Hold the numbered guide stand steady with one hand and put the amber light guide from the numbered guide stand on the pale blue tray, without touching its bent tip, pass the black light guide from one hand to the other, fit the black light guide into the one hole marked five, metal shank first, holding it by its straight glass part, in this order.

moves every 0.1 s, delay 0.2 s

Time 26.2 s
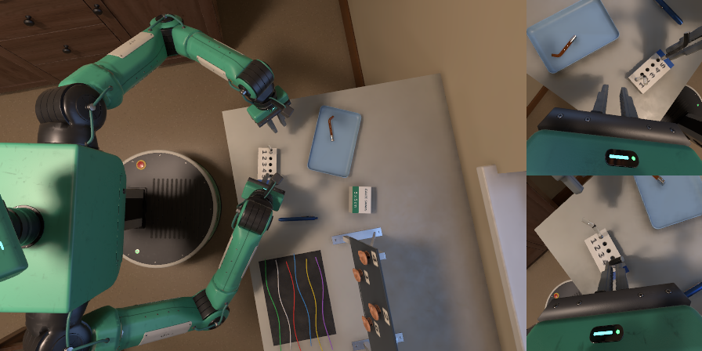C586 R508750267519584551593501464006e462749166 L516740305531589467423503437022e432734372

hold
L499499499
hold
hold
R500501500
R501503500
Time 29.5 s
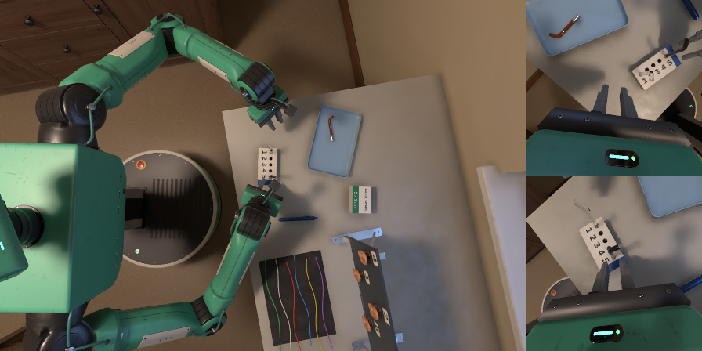C586 R506752261519585549593500464020e460750160 L514743307527592472428500430022e432734373

R487475468492500503500e518474477
R490480474494500502500e519471474
R493485482496500502500e515473478
R495492491e509484488
R498497497499500501500
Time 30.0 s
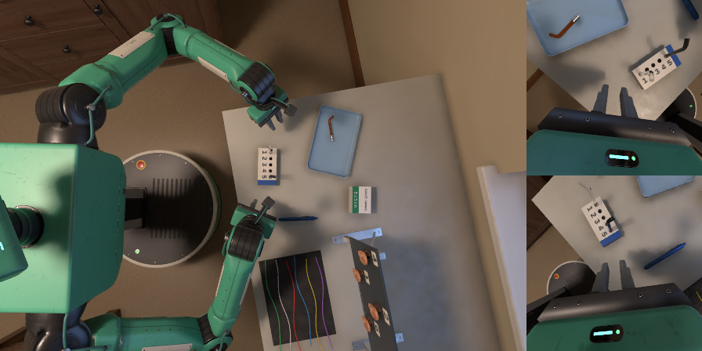C586 R500739245515591539593500464020e466740150 L514743307527592472428500430022e432734373

R499500499
hold
hold
hold
hold
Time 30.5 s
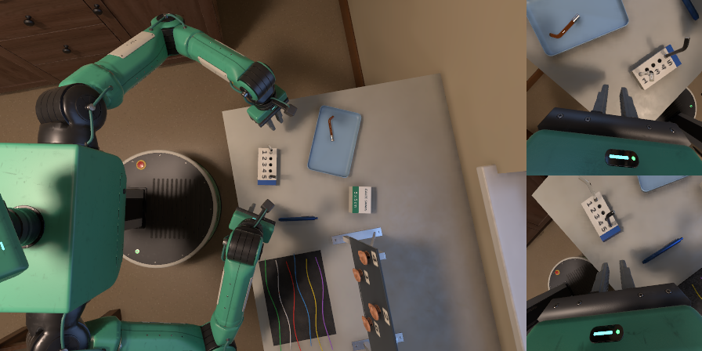C586 R499737243514592537593500464020e469736147 L514743307527592472428500430022e432734373

hold
hold
hold
hold
hold
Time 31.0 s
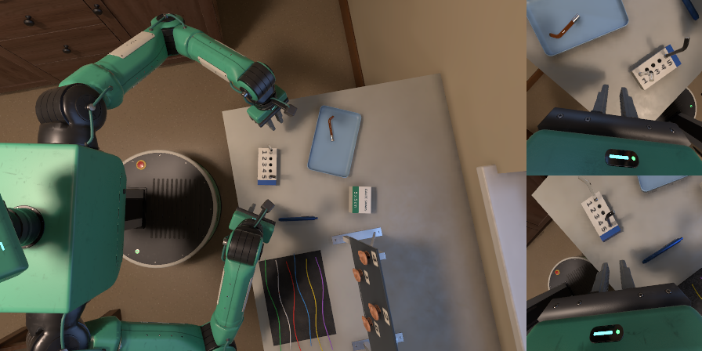C586 R499737243514592537593500464020e469736147 L514743307527592472428500430022e432734373

hold
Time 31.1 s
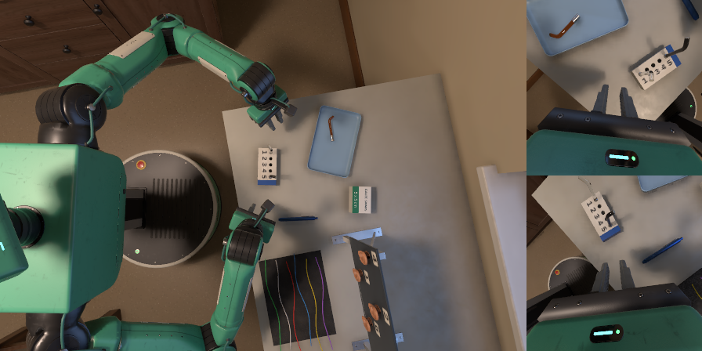C586 R499737243514592537593500464020e469736147 L514743307527592472428500430022e432734373

hold
hold
hold
hold
hold
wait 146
done
